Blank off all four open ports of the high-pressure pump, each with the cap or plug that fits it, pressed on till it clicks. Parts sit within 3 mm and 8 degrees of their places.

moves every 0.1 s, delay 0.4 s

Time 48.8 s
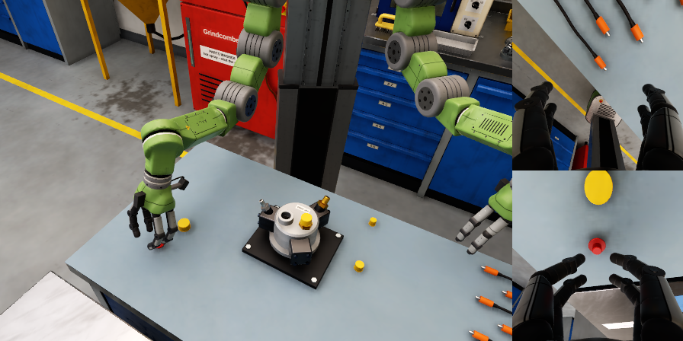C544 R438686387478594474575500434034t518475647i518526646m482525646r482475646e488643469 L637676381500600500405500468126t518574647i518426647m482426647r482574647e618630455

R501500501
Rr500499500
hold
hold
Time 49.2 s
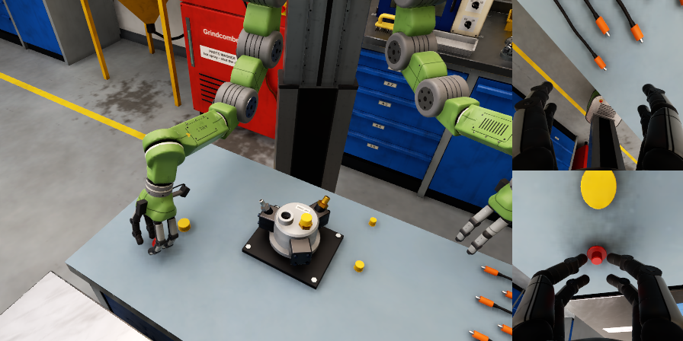C544 R438691386478594474575500434028t518478646i518522646m482522646r482478646e488645470 L637676381500600500405500468126t518574647i518426647m482426647r482574647e618630455

Rt500507500i500494500m500494500r500506500
Rt500511500i500489500m500489500r500511500
Rt500505498i500494498m500494498r500506498
Rt500502500i500498500m500498500r500501500
Rt500501500i500499500m500496500r500503500
Rt500504499i500495499m500495499r500504499
Rt500508497i500489496m500490496r500511496
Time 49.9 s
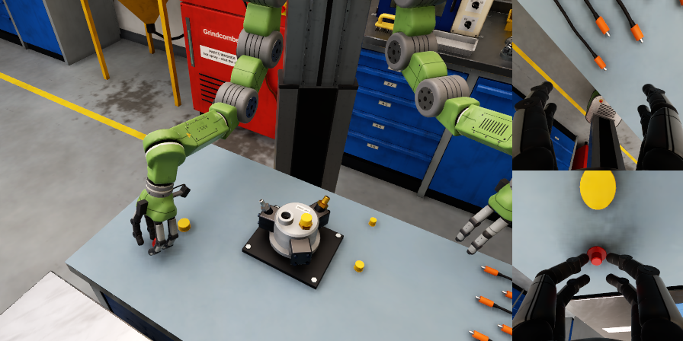C544 R438691386478594474575500434020t518482647i518519647m482519647r482481647e488645470 L637676381500600500405500468126t518574647i518426647m482426647r482574647e618630455

Rt500506497i500491496m500494497r500507497
R500497501i500490497
R501493501m500499500r500501500
R506486501t500505499i500492498m500501501r500499501
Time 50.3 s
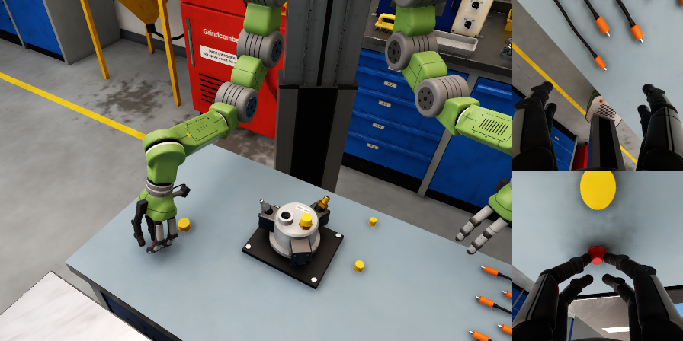C544 R438690386478594474575500434015t518485647i518516647m482513646r482486646e488645470 L637676381500600500405500468126t518574647i518426647m482426647r482574647e618630455

R514479501i500492497
R525474502500499500500
R536470501500497500500i500491496m500498499r500501499
R545470501500495500500t500507498i500489496m500497499r500503499
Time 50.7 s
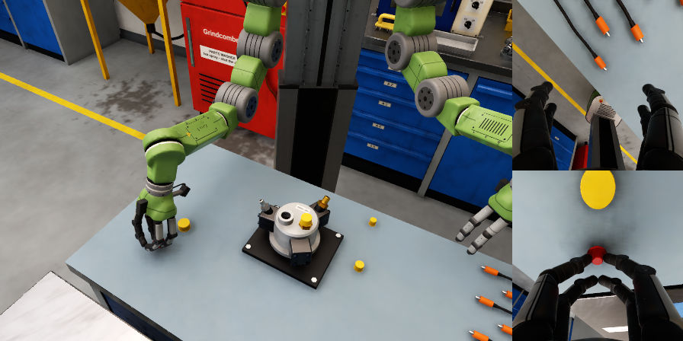C544 R438690386478594474575500434014t518486646i518516647m482508644r482492643e488645470 L637676381500600500405500468126t518574647i518426647m482426647r482574647e618630455

R550470501500494499500t500508497i500488495m500495498r500504498
R552473501500494499500t500509496i500486494m500495498r500505498
R554474501500494499500t500510496i500485494m500494498r500506498
R554475501500494499500i500484493m500494497r500506497
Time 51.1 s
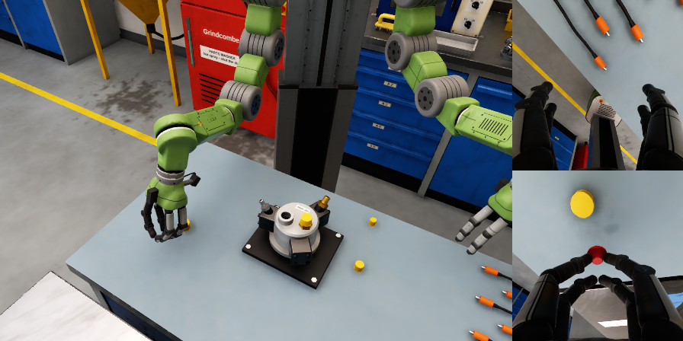C544 R448680387478594473577500436014t518486647i518516647m482508644r482492644e492644471 L637676381500600500405500468126t518574647i518426647m482426647r482574647e618630455

R555475500500494498500
R554476500501494498500
R555477501501493499500
R554478501500493499500
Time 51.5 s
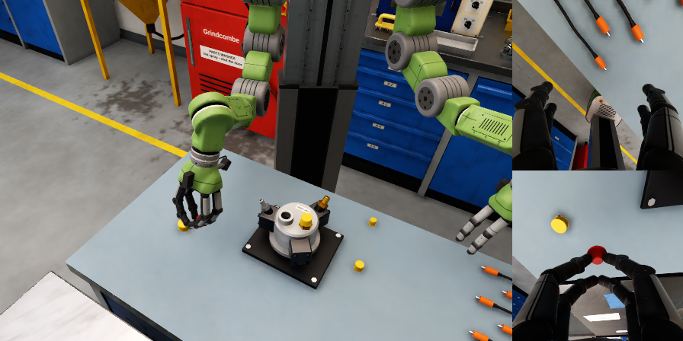C544 R469668387481594471582499442014t518486647i518516647m482506644r482493643e498642473 L637676381500600500405500468126t518574647i518426647m482426647r482574647e618630454

R553479501499494499500
R547481501500495499500
R540485501500497499500t501509497i500486495m500497499r500504499
R529491501500498499500t501506498i500491497m500501501r500499501
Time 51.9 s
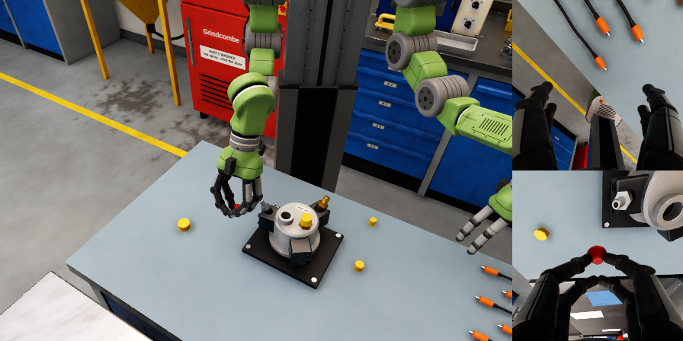C544 R491659386484594470586498450013t518486647i518516647m482506643r482494643e505639472 L637676381500600500405500468126t518574647i518426647m482426647r482574647e618630454

R518496501t500504498i500492497m500502501r500498501
R509499501t500504498
hold
hold
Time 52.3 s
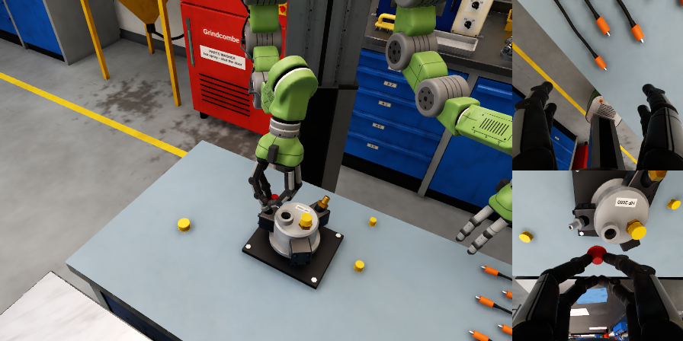C544 R509652386487594468590498456013t518486647i518516647m482506643r482494643e511635470 L637676381500600500405500468126t518574647i518426647m482426647r482574647e618630454

hold
hold
hold
hold
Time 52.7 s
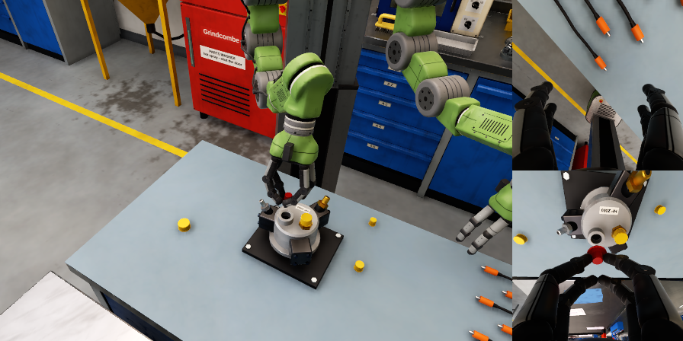C544 R517650386487594468590497456014t518486646i518516647m482508644r482492644e513634470 L637676381500600500405500468126t518574647i518426647m482426647r482574647e618630455

hold
hold
R499499502
R498499502
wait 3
R499506500e500501500
R499512499e499504502
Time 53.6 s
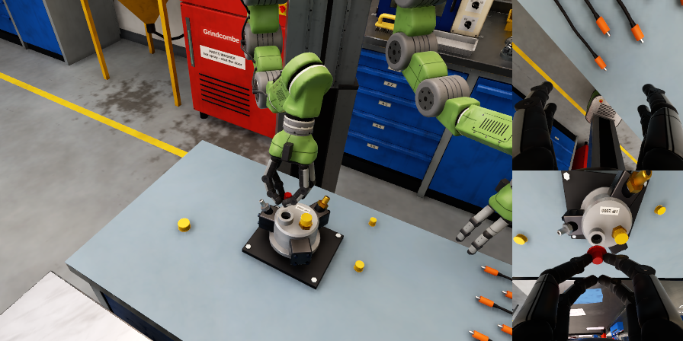C544 R516650386488594468590497457014t518486646i518516647m482508644r482492644e513634470 L637676381500600500405500468126t518574647i518426647m482426647r482574647e618630455

R499515499
R499515500
R499513501
R499511501500501500500
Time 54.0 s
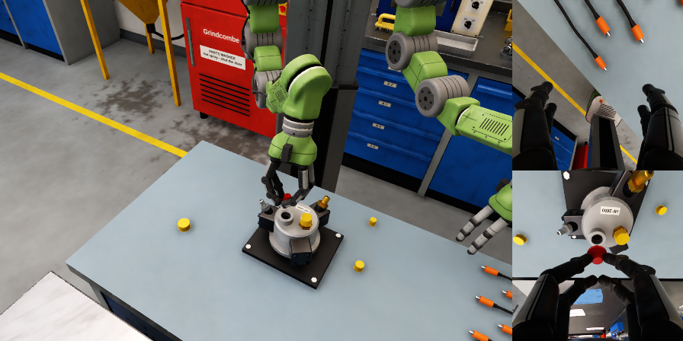C544 R516652386488594468590497457014t518486646i518516647m482508644r482492644e512634470 L637676381500600500405500468126t518574647i518426647m482426647r482574647e618630455

R499509501500507500500
R499508502499513500500
R498508502499517500500
R498507503500519500500
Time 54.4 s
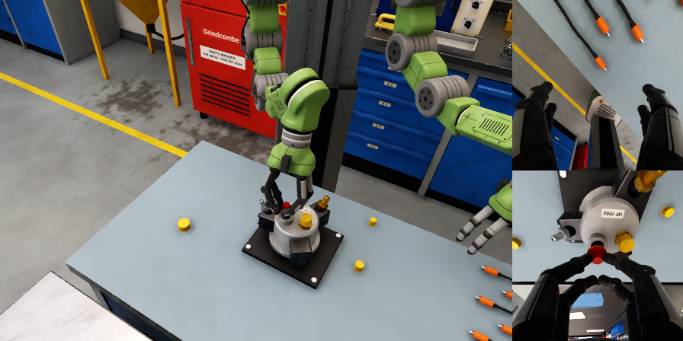C544 R516658385488594468590497457014t518486646i518516647m482508644r482492644e512637471 L637676381500600500405500468126t518574647i518426647m482426647r482574647e618630455

R498508503500520500500t500505498i500490496m500499499r500501499
R498510503500520500500t500506498i500488496m500497499r500503499
R497512503501520500500t500507497i500487495m500496498r500504498
R497512503501519500500t501508497i500485495m500495498r500505498
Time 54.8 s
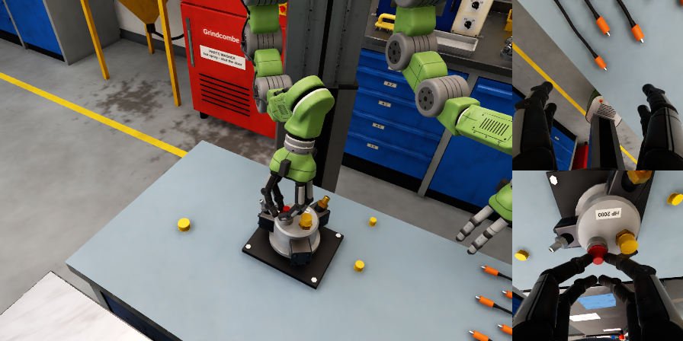C544 R516661386482594470580496440014t518487646i518517647m482508644r482492644e513639471 L637676381500600500405500468126t518574647i518426647m482426647r482574647e618630455

R498510502501518500500t501509497i500483494m500494498r500506498
R498508503501516500500m500494497r500506497
R498505503501511500500
R498501502
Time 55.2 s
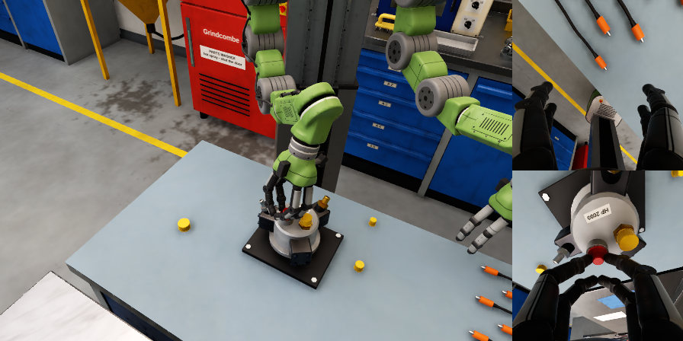C544 R515663386475594476560496420014t518486646i518517647m482507644r482493643e515639469 L637676381500600500405500468126t518574647i518426647m482426647r482574647e618630454

R498498501i500483493
R498496502
hold
R499496502
